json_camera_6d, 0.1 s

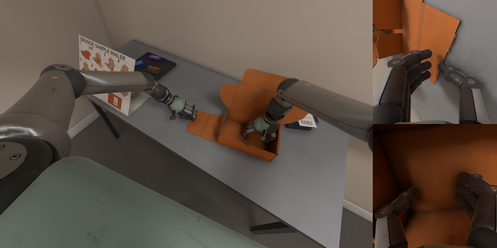R 344 65 780, -1 58 82, -92 -33 23, 68, tips 0 -39 144, 23 49 146, 0 47 146, -23 45 146. L 28 -37 846, 70 50 51, -69 31 65, 11, tips 0 14 145, 23 -14 147, 0 -14 147, -23 -14 147. Base. Head 24 54. Camera 691, 0 -58 -81
{"right": {"position": [0.344, 0.065, 0.780], "rotation": [-0.400, 0.746, -0.533, -0.916, -0.331, 0.225], "gripper": 0.068, "thumb": [0.000, -0.039, 0.144], "index": [0.023, 0.049, 0.146], "middle": [0.000, 0.047, 0.146], "ring": [-0.023, 0.045, 0.146]}, "left": {"position": [0.028, -0.037, 0.846], "rotation": [-0.164, 0.808, -0.566, -0.694, 0.313, 0.648], "gripper": 0.011, "thumb": [0.000, 0.014, 0.145], "index": [0.023, -0.014, 0.147], "middle": [0.000, -0.014, 0.147], "ring": [-0.023, -0.014, 0.147]}, "base": [0.000, 0.000, 0.000], "head": [0.420, 0.949]}

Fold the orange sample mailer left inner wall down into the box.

{"right": {"position": [0.348, 0.080, 0.790], "rotation": [-0.404, 0.738, -0.540, -0.915, -0.328, 0.236], "gripper": 0.070, "thumb": [0.000, -0.044, 0.145], "index": [0.023, 0.047, 0.147], "middle": [0.000, 0.044, 0.147], "ring": [-0.023, 0.043, 0.147]}, "left": {"position": [0.033, -0.034, 0.846], "rotation": [-0.165, 0.806, -0.569, -0.695, 0.314, 0.647], "gripper": 0.012, "thumb": [0.000, 0.016, 0.145], "index": [0.023, -0.014, 0.147], "middle": [0.000, -0.014, 0.147], "ring": [-0.023, -0.015, 0.146]}, "base": [0.000, 0.000, 0.000], "head": [0.418, 0.950]}
